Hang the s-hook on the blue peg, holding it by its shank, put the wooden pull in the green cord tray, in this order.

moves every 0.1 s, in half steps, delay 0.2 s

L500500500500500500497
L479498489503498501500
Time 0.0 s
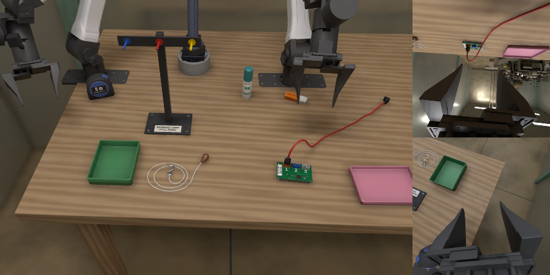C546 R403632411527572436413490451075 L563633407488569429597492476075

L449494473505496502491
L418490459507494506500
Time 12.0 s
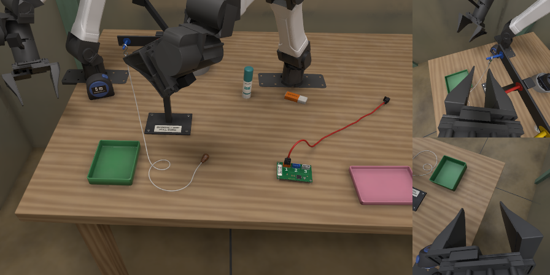C546 R403632411527572437413490451075 L461600406426556537551510586028

hold
hold
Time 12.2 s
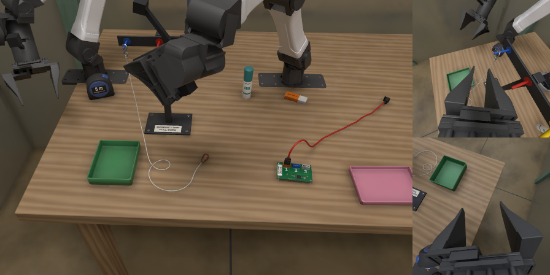C546 R403632411527572437413490451075 L461601404426556538551509586028

L526512477486506501500
L553518460467512502503
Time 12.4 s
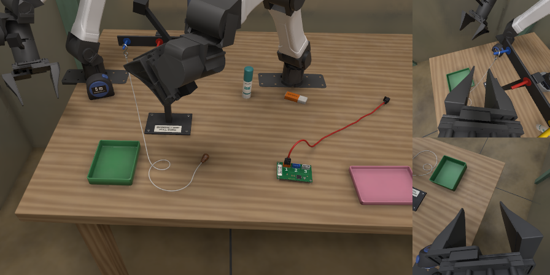C546 R403632411527572437413490451075 L461601404426556538551509586028

L571516457454516503500
L575512471451518502500
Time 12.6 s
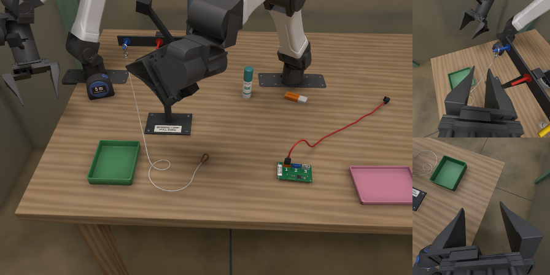C546 R403632411527572436413490451075 L466602401427559535554519582031

L574516480451522500500
L574516482450522498500
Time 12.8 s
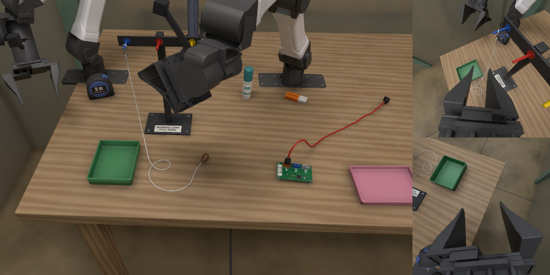C546 R403632411527572436413490451075 L471604398428562531557528577031

L570518481449522496500
L567522480447522495503
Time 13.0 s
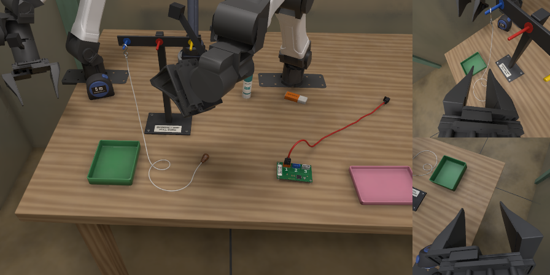C546 R403632411527572437413490451075 L477606395430566526563540567031

L559526481448524492500
L556532483449524490500
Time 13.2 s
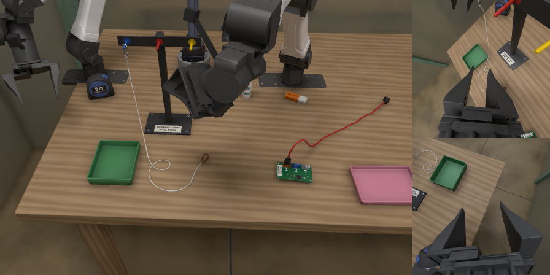C546 R403632411527572437413490451075 L483609393432571520568549555031

L552538484452526486500
L548542486454526486500
